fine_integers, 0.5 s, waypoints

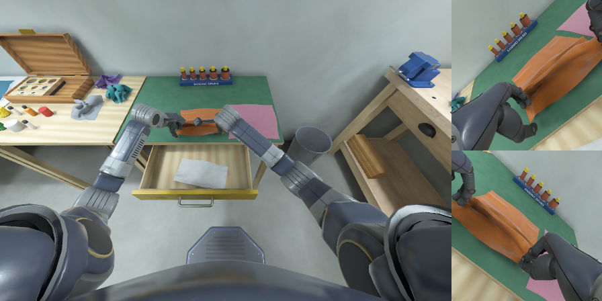R 584 23 856, 6 1 -100, 99 10 6, 0, tips 14 47 123, 23 45 124, 5 53 127, -10 43 56, -22 41 51. L 587 234 848, 1 0 -100, -99 10 -1, 36, tips 15 -21 124, 23 -72 125, 7 -73 125, -10 -40 66, -21 -39 60. Base. Head 0 56. Camera 105 1 1400, 56 0 -83, 0 -100 0
58426,2342,85552,20808,22984,775,0,1399,4674,12304,2272,4487,12385,548,5263,12654,-999,4284,5598,-2169,4134,5078,58671,23355,84794,-21034,23245,-120,3599,1505,-2121,12446,2328,-7177,12526,661,-7262,12507,-965,-4050,6631,-2126,-3939,5967,0,0,0,-11,9782

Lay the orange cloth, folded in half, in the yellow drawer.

58439,2339,85505,20815,22986,771,0,1822,7088,11064,1854,3291,11819,485,3682,11740,-1014,4311,5584,-2132,4135,5073,58412,23233,83277,-21127,23345,111,3625,1530,-2080,12461,2324,-7221,12599,657,-7283,12581,-966,-4054,6641,-2105,-3948,5889,0,-18,1,3,9780
